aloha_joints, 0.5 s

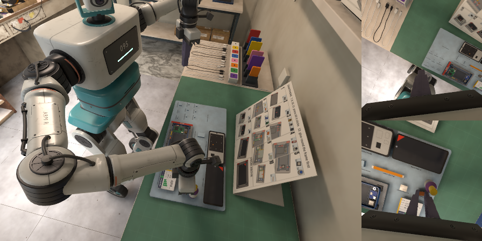R joints 94 46 -109 93 -88 74 -155, 493 -260 829, 0 0 -100, 35 -94 0, 17. L joints 110 53 -81 128 -65 102 -56, 316 197 1042, 0 1 -100, 71 -70 0, 0. Torso joints 334. Base. Camera 530 -505 1505, -18 62 -77, 93 35 6
[1.922, 0.929, -1.412, 2.229, -1.129, 1.784, -0.982, 0.00, 1.647, 0.811, -1.901, 1.625, -1.536, 1.293, -2.703, 0.14, 0.334, 0.000, 0.000, 0.000]

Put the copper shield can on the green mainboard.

[1.922, 0.929, -1.413, 2.229, -1.130, 1.784, -0.983, 0.00, 1.681, 0.756, -1.870, 1.725, -1.530, 1.336, -2.517, 0.11, 0.334, 0.000, 0.000, 0.000]
